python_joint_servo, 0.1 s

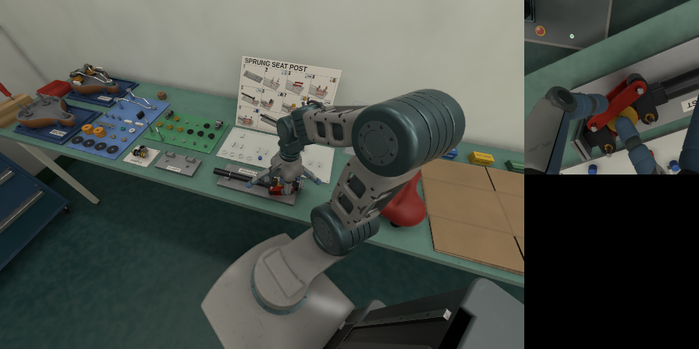R joints 97 -82 -7 140 -2 47 23, 275 -217 847, 1 2 -100, 81 -59 0, 18, tips 0 -19 157, 122 0 139, 0 19 157, -123 0 139. Torso joints 499. Camera -3 115 1464, 47 -39 -79, -64 -77 0
arm.servo_j([1.691, -1.439, -0.128, 2.441, -0.032, 0.820, 0.398])
arm.gripper.move(0.018)
arm.move_thumb(0.000, -0.019, 0.157)
arm.move_index(0.122, 0.000, 0.139)
arm.move_middle(0.000, 0.019, 0.157)
arm.move_ring(-0.123, 0.000, 0.139)
torso.move(0.499)

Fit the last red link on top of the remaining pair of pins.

arm.servo_j([1.687, -1.418, -0.145, 2.378, -0.019, 0.898, 0.250])
arm.move_thumb(0.000, -0.019, 0.158)
arm.move_index(0.123, 0.000, 0.138)
arm.move_middle(0.000, 0.020, 0.158)
arm.move_ring(-0.123, 0.000, 0.138)
